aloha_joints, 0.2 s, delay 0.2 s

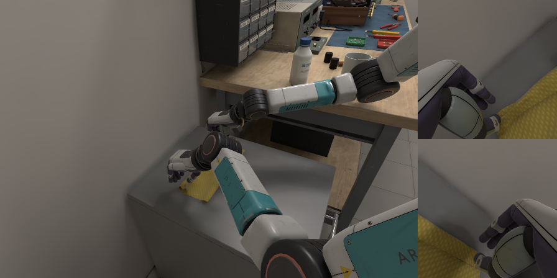R joints 26 30 -42 84 3 -46 49, 590 -189 53, 17 -1 -98, 98 -2 17, 16, tips 15 32 122, 21 63 123, 4 63 123, -13 63 120, -28 66 108. L joints 30 11 -50 77 -11 -55 56, 583 11 52, 18 0 -98, -98 2 -18, 16, tips 15 -32 122, 21 -63 123, 4 -63 123, -13 -63 120, -28 -67 108. Torso joints 369. Camera 245 394 577, 43 -67 -61, -86 -50 -5
[0.528, 0.191, -0.877, 1.349, -0.194, -0.962, 0.972, 0.17, 0.015, -0.032, 0.122, 0.021, -0.063, 0.123, 0.004, -0.063, 0.123, -0.013, -0.063, 0.120, -0.028, -0.067, 0.108, 0.454, 0.517, -0.729, 1.459, 0.044, -0.809, 0.848, 0.17, 0.015, 0.032, 0.122, 0.021, 0.063, 0.123, 0.004, 0.063, 0.123, -0.013, 0.063, 0.120, -0.028, 0.066, 0.108, 0.369]

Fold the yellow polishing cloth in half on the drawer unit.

[0.521, 0.210, -0.869, 1.436, -0.175, -1.026, 0.948, 0.29, 0.015, -0.026, 0.122, 0.021, -0.070, 0.123, 0.004, -0.070, 0.123, -0.013, -0.070, 0.120, -0.027, -0.072, 0.108, 0.445, 0.547, -0.718, 1.545, 0.063, -0.870, 0.843, 0.29, 0.015, 0.026, 0.122, 0.021, 0.070, 0.123, 0.004, 0.070, 0.123, -0.012, 0.070, 0.119, -0.027, 0.072, 0.108, 0.369]
